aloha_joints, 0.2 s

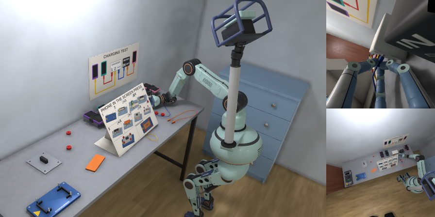R joints 11 59 91 108 81 26, 598 111 46, 51 86 -7, -13 0 -99, 3, tips 0 -13 147, 2 5 143, -8 5 145. Torso joints 229. Base. Camera -390 1551 1072, 41 -75 -51, -84 -54 11
[0.194, 1.027, 1.596, 1.881, 1.417, 0.458, 0.02, 0.000, -0.013, 0.147, 0.002, 0.005, 0.143, -0.008, 0.005, 0.145, 0.229, 0.000, 0.000, 0.000]

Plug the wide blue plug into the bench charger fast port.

[0.192, 1.036, 1.570, 1.889, 1.404, 0.477, 0.15, 0.000, 0.012, 0.131, -0.018, -0.011, 0.124, 0.019, -0.011, 0.123, 0.229, 0.000, 0.000, 0.000]
